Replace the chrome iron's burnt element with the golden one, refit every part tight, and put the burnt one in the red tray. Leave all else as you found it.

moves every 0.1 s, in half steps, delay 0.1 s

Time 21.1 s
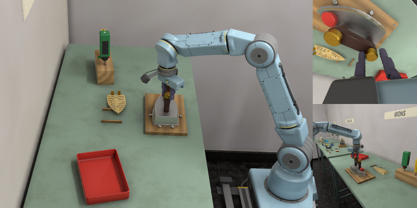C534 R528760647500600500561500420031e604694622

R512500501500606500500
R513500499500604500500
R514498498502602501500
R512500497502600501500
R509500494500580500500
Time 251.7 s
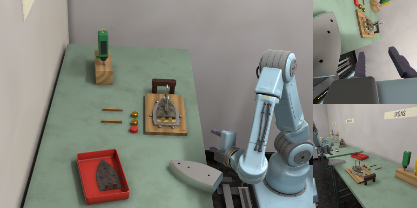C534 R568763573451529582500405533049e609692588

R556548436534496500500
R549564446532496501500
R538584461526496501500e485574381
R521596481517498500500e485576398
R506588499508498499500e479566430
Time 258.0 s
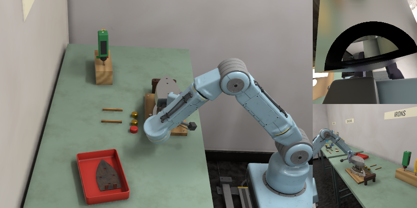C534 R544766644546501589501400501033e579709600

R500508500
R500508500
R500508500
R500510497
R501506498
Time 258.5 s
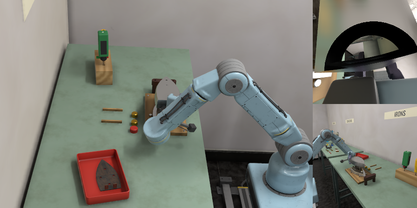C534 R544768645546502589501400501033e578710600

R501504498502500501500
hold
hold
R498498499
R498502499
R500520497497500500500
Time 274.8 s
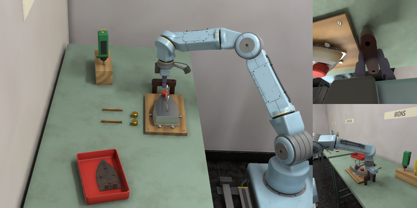C534 R528782697500600500497500600025e605716670

hold
hold
hold
hold
R500476500e502496497
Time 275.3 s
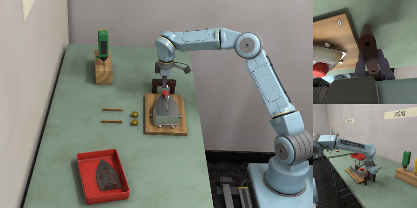C534 R528782696500600500497500600024e605716670

R500448500e503490490
R500422500e501482481
R498406496501502498500e496480475
R499398484501516498500
R499400467500536500500
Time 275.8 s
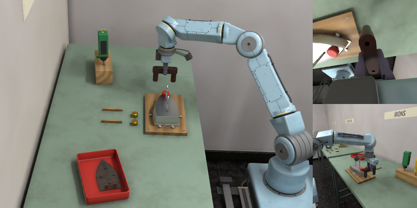C534 R528761695500600500502500600024e604711665

R499424440500562500500e493458434
R497452419500582500500e492448408
R495466410502590501500e492450398
R497470414502590501500e494458402
R498474420500586500500e496468416
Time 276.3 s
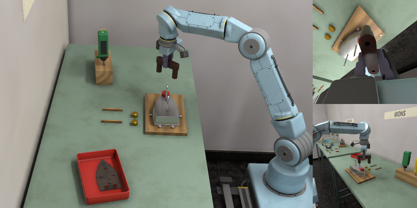C534 R528746674499600500569500572024e603699641

R498474420500586500500
R497476422500584500500
R499492430502574501500
R498512444500560500500
R499522467499536502500
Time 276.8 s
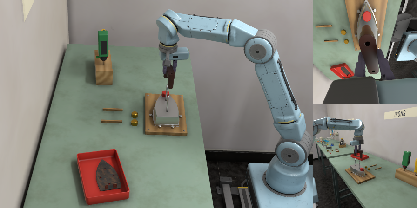C534 R527743654500600501600500509024e604694627

R498524489
R501516498
hold
hold
hold
R500500503498500499500
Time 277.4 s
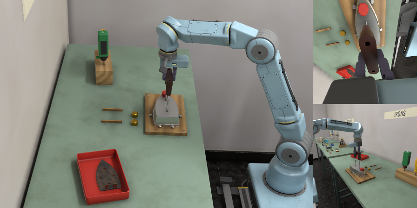C534 R527747653499600501600501504024e605693626

R500502503
R500506503
R500508500
R500510500
R500508500
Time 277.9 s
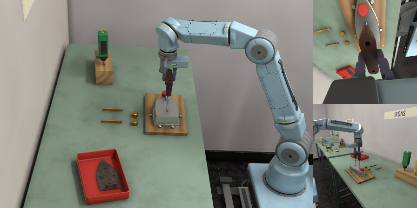C534 R527748653499600500600501504024e605693627

R500504500
hold
R500500500
hold
R500504500
R500524500
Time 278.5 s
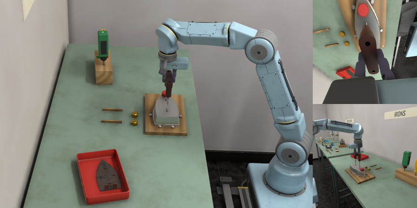C534 R527749653500600500600500504024e604693627

R500546500498498499500
R502558501
R502560501
R501544498
R501530498
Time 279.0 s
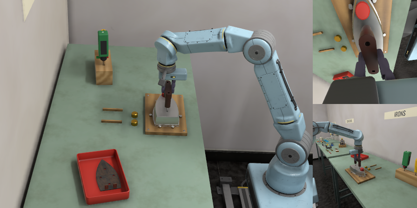C534 R527763654500600499600500505024e603694628

R501520498
R500516500
R500508500
R500502500501500498512
hold
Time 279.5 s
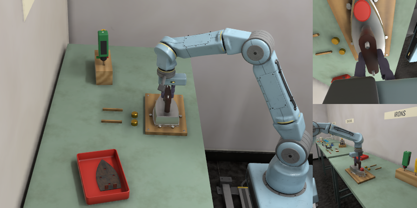C534 R527767653500600499600500505024e602695628

hold
hold
hold
hold
R497468500500494500497
R492438501500482500500
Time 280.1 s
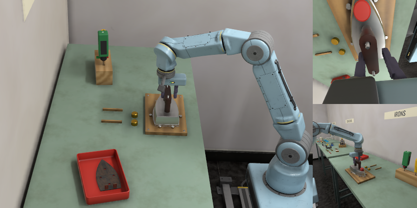C534 R527767653501600500600499505036e602695628

R486430499500454500500
R477440501498426499500
R463456500498412499500
R447476501498406499500
R438494500498406499500e449540533
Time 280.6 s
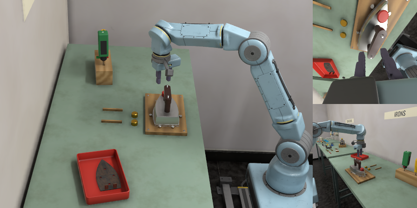C534 R520751653501600500580500560033e599697630

R440508501499404502500e448544531
R444520502499400502500e451544524
R456538500500396500500e462538522
R470556501500392500500
R484570501500394500500
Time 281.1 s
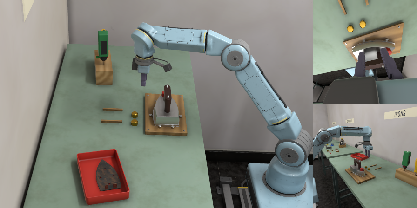C534 R506756654501600500498500600033e586708637

R490578500498392499500
R493582500497392500500
R493578500499398502500
R496570499499424502500
R498558499500454500500
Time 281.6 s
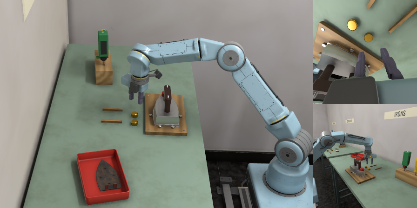C534 R503777654501600500415501553033e584714645

R500532500500478500500
hold
R500500500
hold
R500504500
R501524496e497508510
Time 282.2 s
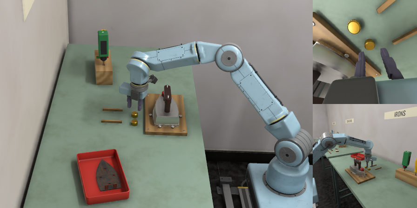C534 R503783654501600500408501540033e583716647

R499540494
R497538498
R497526498
R498514499
hold
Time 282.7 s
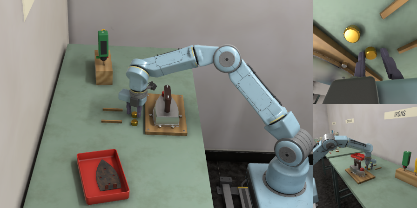C534 R503792653501600500408501540033e581719649

hold
R500500500500500500467
hold
hold
hold
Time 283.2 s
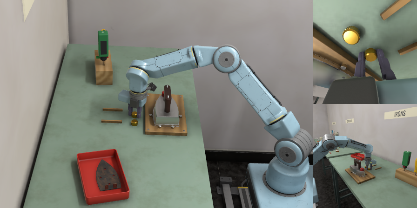C534 R503792653501600500408501540024e581719649

hold
hold
hold
hold
hold
Re499496492
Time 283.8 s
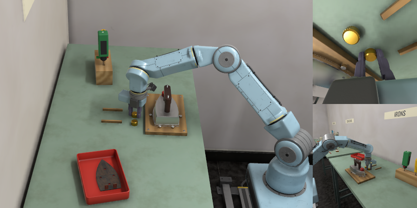C534 R503792653501600500408501540024e581719649

hold
Re496494482
R502490501500496500500
R508462503500488500500
R520434510500474500500
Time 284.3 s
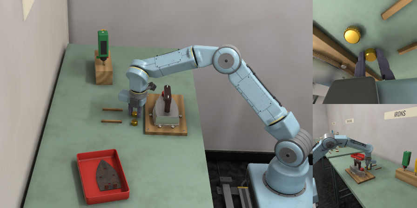C534 R503790653501600500407501538024e581718646

R542418518500446500500
R556414525500424500500
R562416527498420499500e566458518
R559422525498420499500e564466521
R556422525498422499500
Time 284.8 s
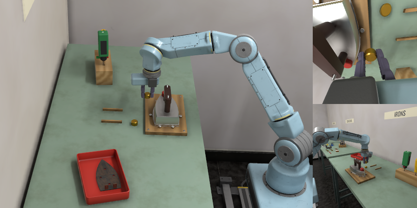C534 R516768659500600500402500479024e594707648

R555422522498424499500
R546438518500436500500
R526468511500464500500
R511490505500484497500
R505496504498492499500
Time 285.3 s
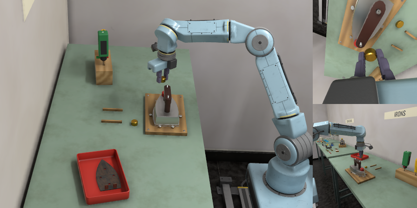C534 R527753663500600500427500432024e608700649

R506496502500492500500e507506517
R506498502500490500500e511512530
R506496505500492500500e510514534
R506496502500492500500e509516536
R504496501500490500500e507520542
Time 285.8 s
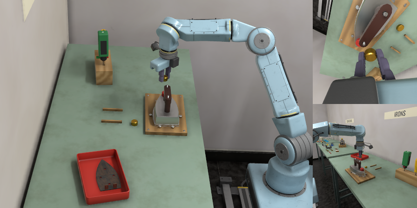C534 R529752664500600500433500426024e610703656

R506498502498490499500e506526546
R506496505500492500500e505530548
R506500499501490498500e498548560
R505500494501490498500e490570576
R506494502500494503500e488584582
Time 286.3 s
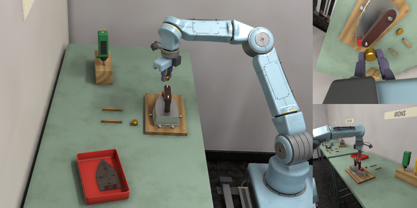C534 R531752664501600500440501420024e610714672

R507490510498498506500e498562558
R505504511e511500505
R500518500500496497500e510476483
R500516497502496497500
hold
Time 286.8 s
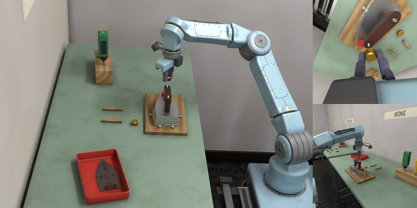C534 R532753665500600499442500418024e611719677

R500500500
hold
hold
R501510498
R501524498
R502526501
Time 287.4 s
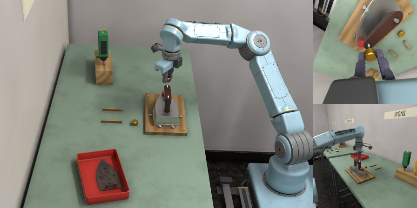C534 R532754665500600500442500418024e611719677

R502518501
R500512500
R500512500
R500510500
hold
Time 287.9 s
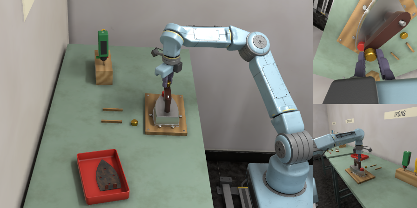C534 R532760666500600500442500418024e611722680

hold
hold
Re503488492
Re507474480
Re507468473
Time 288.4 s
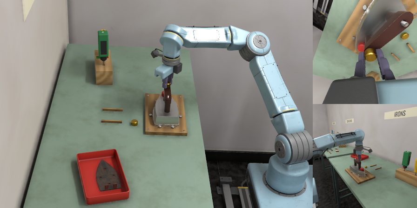C534 R532760666500600500442500418024e612719678

Re505468472
R501502498498510499500e506472475
R502502497500536500500
R505502494500564500500e507480480
R504502491500588500500e507458453
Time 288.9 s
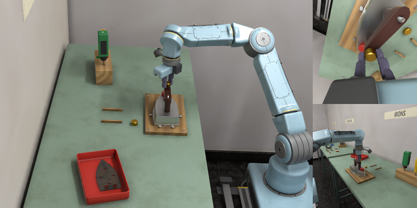C534 R532760665500600500428500431024e613713673

R505502489500600500500e504438422
R504502488500602500500e502444422
R501502488500602500500
R498502489500600500500
R497502490500600500500
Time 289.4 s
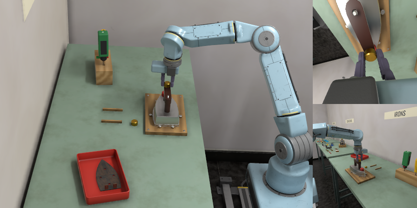C534 R533760662500600499404500527024e614701656

R494502491502600501500
R493502493502602501500
R492502494500602500500e488496482
R491502496500604500500e487498483
R490502497501604498500e486496482
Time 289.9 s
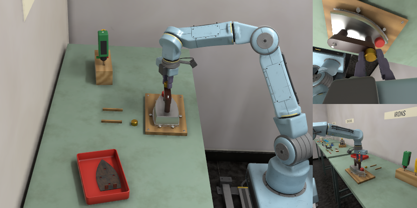C534 R531760660500600499468501595024e611698649

R490502500501604498500e486498482
R489502502502604501500e487498483
R489502505502606501500e486500485
R491502506501606498500
R494502508501604498500
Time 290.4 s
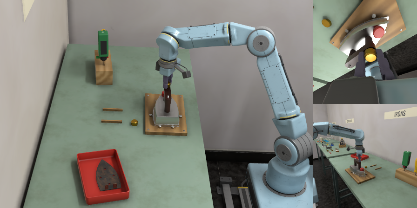C534 R528760661500600499562501579024e607698645

R495502511503606500500
R497502510501606498500
R499502512500606500500e493500490
R502502511501604498500e494500491
R503502512501604498500e494498488
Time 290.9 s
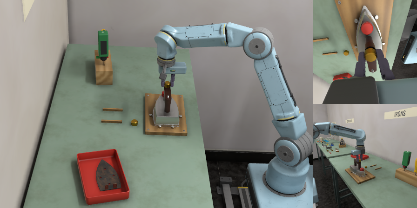C534 R527760663500600499600500500024e605698641

R506502512500606500500e495496487
R507502510500606500500e498496486
R509502509501606498500e499496484
R510500507501606498500e500494483
R512500504500606500500e501494481
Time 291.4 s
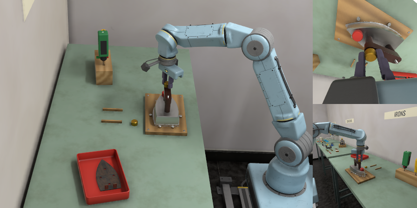C534 R529760666500600499545499411024e604696637

R513500502500604500500e503494482
R513500499501604498500e503494482
R514500498501606498500
R512500497501606498500
R511502495501594498500
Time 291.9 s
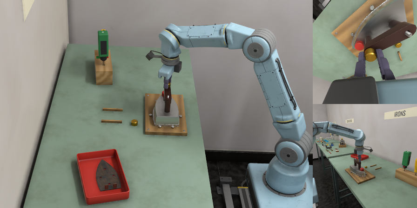C534 R531760666500600499449499414024e604695631

R508502496501562498500e490496463
R504502498501536498500e478500452
R504502498501526498500
R504502498501522498500
R504502498501522498500
